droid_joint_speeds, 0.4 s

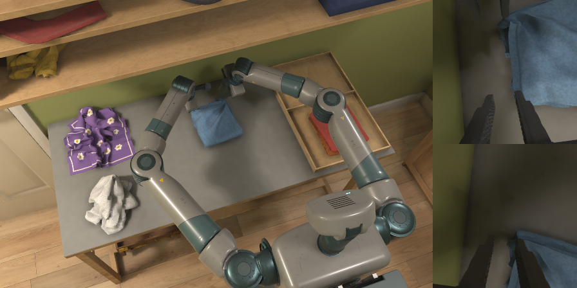R joints 95 3 -95 52 -92 68 -46, 845 43 862, 35 17 -92, -93 -7 -37, 33. L joints 95 30 -94 70 88 -68 -46, 831 187 861, 35 -17 -92, -94 -7 -34, 33. Torso joints 553. Base. Camera -106 368 2191, 47 -14 -87, -30 -95 -1

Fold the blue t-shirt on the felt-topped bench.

[0.10, -0.05, -0.03, 0.00, 0.18, 0.22, 0.04, 0.70, 0.15, 0.07, -0.09, 0.06, 0.09, -0.24, 0.26, 0.72, 0.000, 0.000, 0.000, 0.000]
